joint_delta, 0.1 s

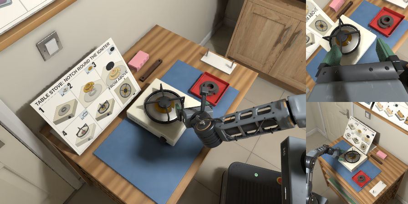R joints -11 30 97 -69 61 -62, 594 -48 1062, 35 -76 -55, -91 -42 0, 94. Torso joints 525. Camera 609 446 1825, 14 -53 -84, -97 -26 0

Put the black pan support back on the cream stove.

done
